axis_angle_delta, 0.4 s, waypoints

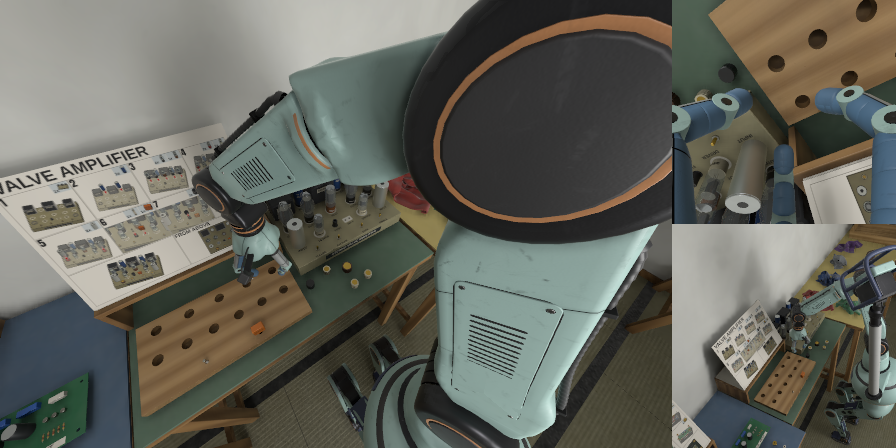R 358 166 157, 1 -1 -100, 86 51 0, 55, tips 0 -35 146, 31 18 146, -31 18 146. Base. Camera 43 170 629, 55 -34 -77, -52 -85 0

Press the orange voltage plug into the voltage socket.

position: -7.8 9.5 -7.6; rotation: 0.42 0.91 0.03 1.1; gripper: 5.5; thumb: 0.0 0.0 -0.1; index: 0.0 0.0 -0.1; middle: 0.0 0.0 0.0
base: 0.0 0.0 0.0
